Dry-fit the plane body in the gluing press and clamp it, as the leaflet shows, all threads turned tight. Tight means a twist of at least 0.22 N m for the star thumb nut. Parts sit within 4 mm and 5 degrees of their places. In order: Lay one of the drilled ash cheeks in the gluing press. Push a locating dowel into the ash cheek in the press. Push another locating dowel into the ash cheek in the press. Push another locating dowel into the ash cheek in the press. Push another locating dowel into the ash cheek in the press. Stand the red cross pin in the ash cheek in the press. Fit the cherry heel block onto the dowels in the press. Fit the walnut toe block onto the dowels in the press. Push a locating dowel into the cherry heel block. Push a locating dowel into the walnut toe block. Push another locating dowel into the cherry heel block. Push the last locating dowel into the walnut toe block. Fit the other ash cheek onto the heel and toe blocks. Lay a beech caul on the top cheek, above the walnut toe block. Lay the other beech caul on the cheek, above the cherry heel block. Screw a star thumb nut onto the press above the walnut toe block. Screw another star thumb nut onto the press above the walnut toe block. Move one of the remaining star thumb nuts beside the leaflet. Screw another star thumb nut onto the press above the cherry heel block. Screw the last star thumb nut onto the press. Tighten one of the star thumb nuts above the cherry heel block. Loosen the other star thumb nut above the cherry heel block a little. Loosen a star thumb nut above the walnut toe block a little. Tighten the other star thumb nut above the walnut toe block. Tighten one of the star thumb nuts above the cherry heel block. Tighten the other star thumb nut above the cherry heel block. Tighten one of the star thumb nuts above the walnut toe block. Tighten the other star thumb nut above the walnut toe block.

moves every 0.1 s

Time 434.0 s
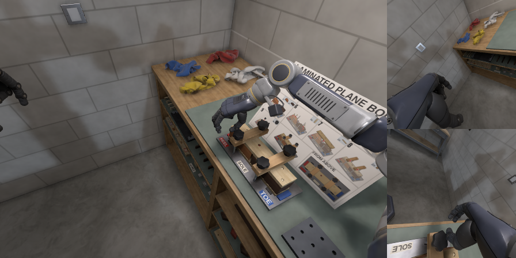C546 R530612356500600501400499508023t512541618i524579626m506579625r490540566l478539559e603571296 L403563322500600500500500400044t515494624i515413625m506456574r490460566l479461559e372555239 E500546

R515504489499489499500t495466505
R513505495t501459506
Rt503453506
Rt506449504
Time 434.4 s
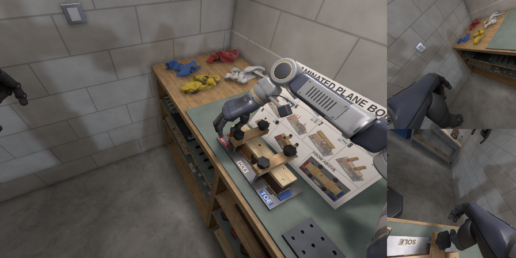C546 R530612354499600502400499496024t505540618i524579626m506579625r490540566l478539559e603571296 L403563322500600500500500400044t515494624i515413625m506456574r490460566l479461559e373555239 E500546

Rt509445502
Rt513443500
Rt515445500
R520508498498503498500t519448499
